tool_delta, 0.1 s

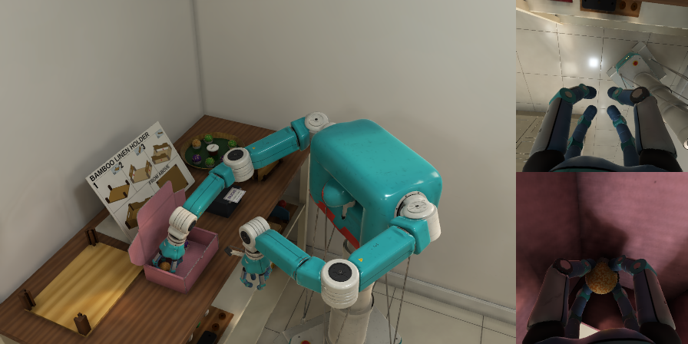R -336 1232 1107, -37 92 -11, 46 8 -88, 27, tips 0 -20 122, 20 0 122, 0 21 122, -21 0 122. L -24 1163 985, 0 100 0, -43 0 90, 26, tips 0 20 123, 19 0 123, 0 -19 123, -19 0 123. Base. Camera 1261, -1 60 80, 100 2 0

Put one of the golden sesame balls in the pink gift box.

R500500505500500500485t500503499i495500498m500494498r505500498 L500500500500500500501t500500501i501500500m500499500r499500500 B500500500
